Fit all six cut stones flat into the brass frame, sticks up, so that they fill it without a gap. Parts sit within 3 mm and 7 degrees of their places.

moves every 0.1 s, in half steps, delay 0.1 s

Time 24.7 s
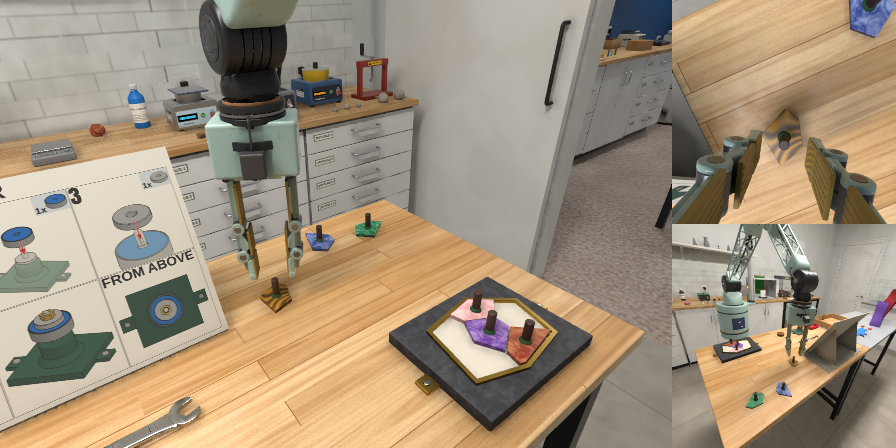C529 R471595384500600500600500507048e524435311

R500536500
R500526500
R500518500
R500506500
hold
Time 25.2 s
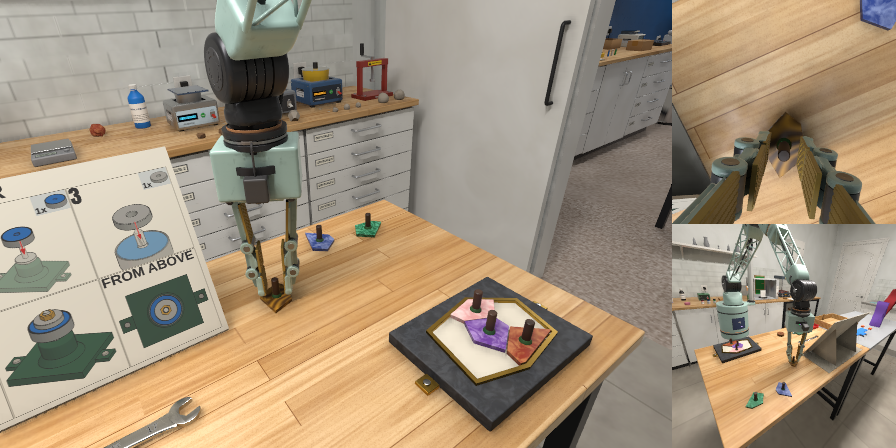C529 R471602384500600500600500507031e523439313

hold
R500498500500500500469
R500500500
hold
hold
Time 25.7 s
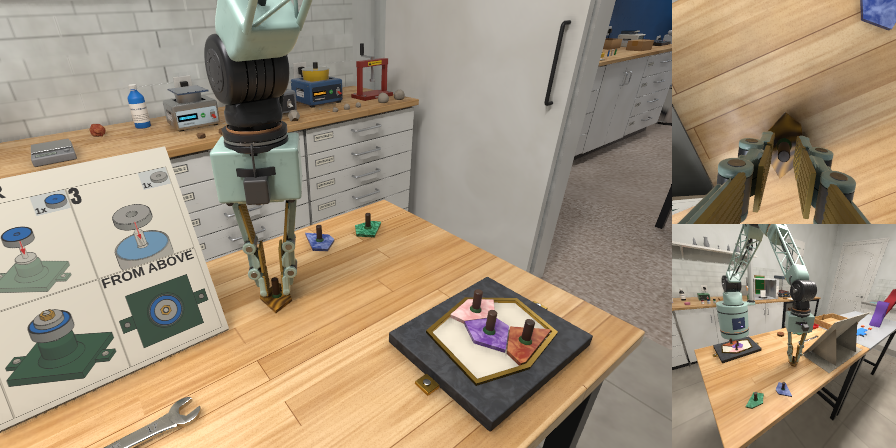C529 R471602384500600500600500507012e523439313

hold
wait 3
R500486500
R505470497
R520446489500502500500
R541434481500506500500
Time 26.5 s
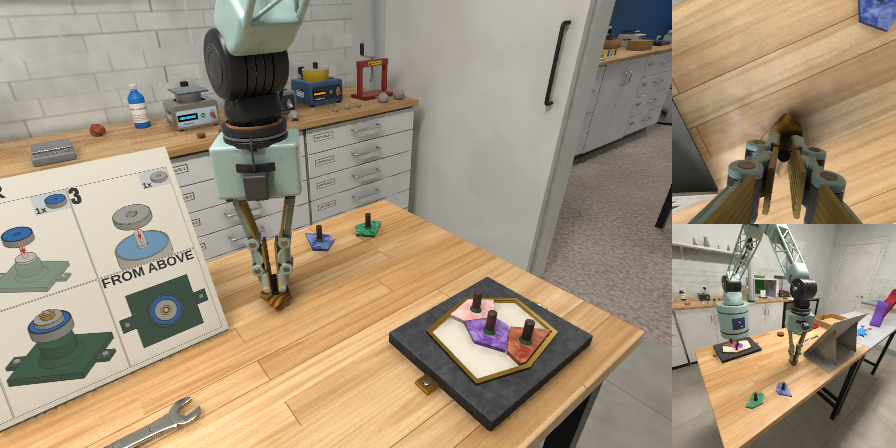C529 R472598384500600500600500507011e525434311

R572426470498510499500
R596434459498512499500
R613456451496512499500
R618478449497512497500
R620494449495514494500
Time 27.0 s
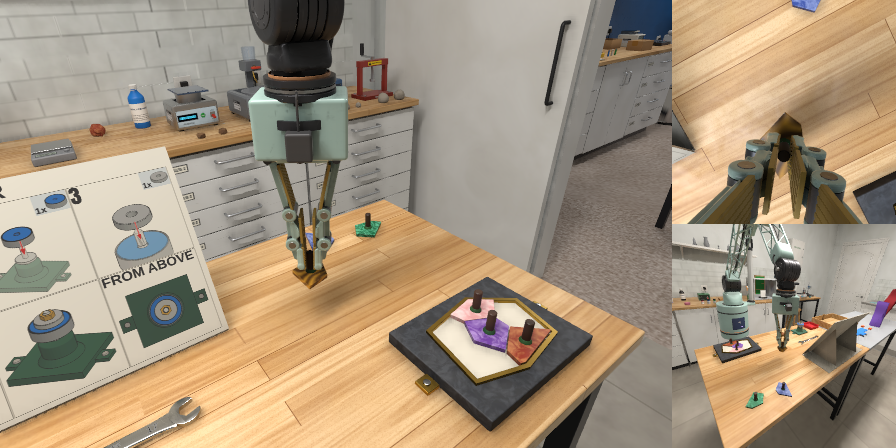C529 R494583374498600502600502497011e542414300

R618498449495514494500
R620500449497514497500
R618502449497514497500
R614506449497514495500
R604514455495512494500
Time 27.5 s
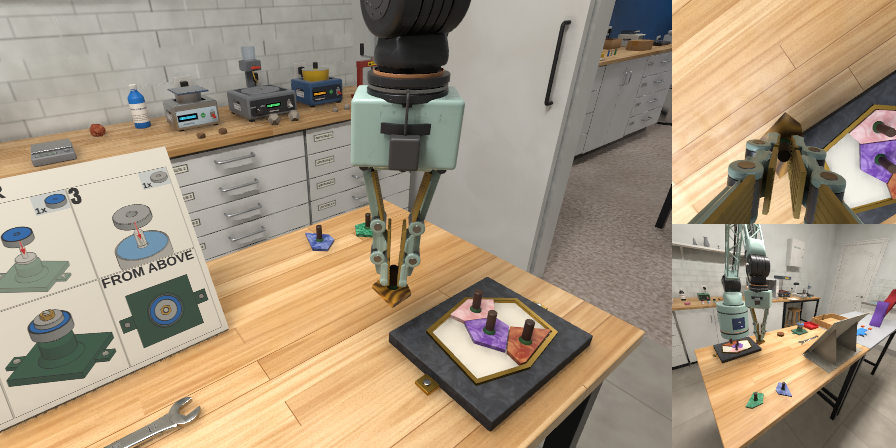C529 R525583361498600502599503485011e559404294

R580528466495508494500
R550536480497506495500
R522534490
R507526496
R502514499
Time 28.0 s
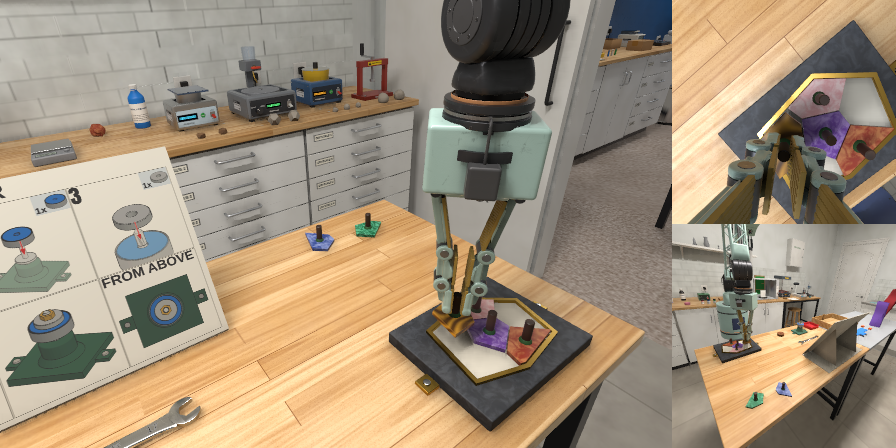C529 R540589355500600500598500479011e563405297

hold
R500500500
hold
R500502500
R500508500
R500514500
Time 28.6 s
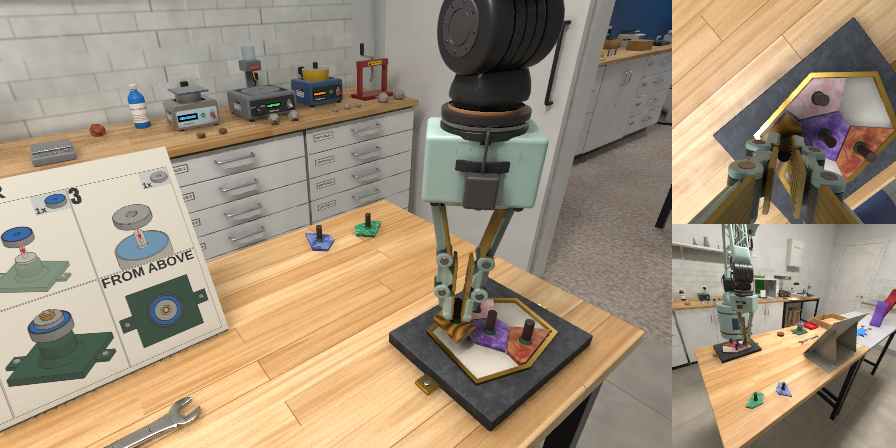C529 R540591355500600500598500479011e562405298

R500518500
R500520500500498500500
R500518500
R499516502
R500510500
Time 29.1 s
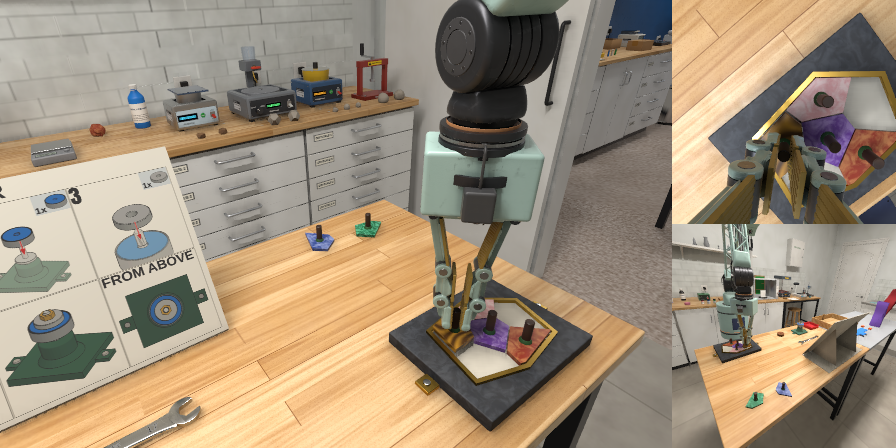C529 R540596355500600500598500480011e561408302

R500508500500500500513
hold
hold
hold
hold
hold
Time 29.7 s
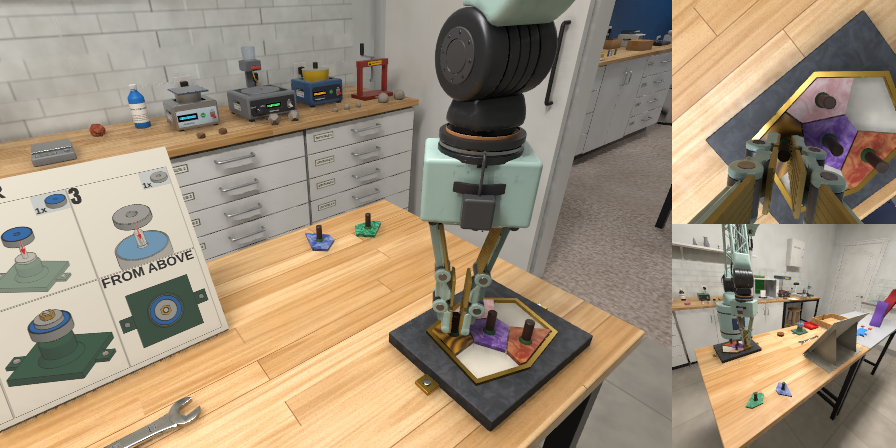C529 R540597355500600500598500480011e561409302

hold
hold
hold
hold
R500486500
R500472500500500500525
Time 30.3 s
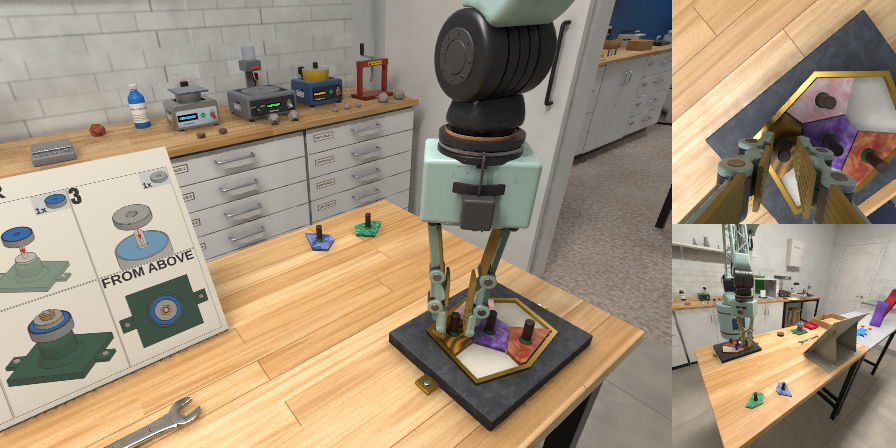C529 R540596355500600500598500480024e561408302

R501456502
R499452510
R491460531
R483476555
R475494589
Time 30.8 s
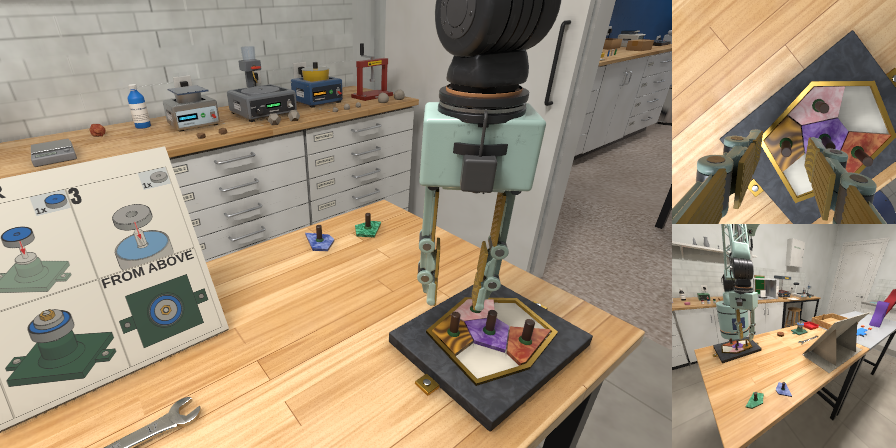C529 R537586363500600500598500480049e563405298

R469500608
R464502623
R464502625
R464502625
R463504627
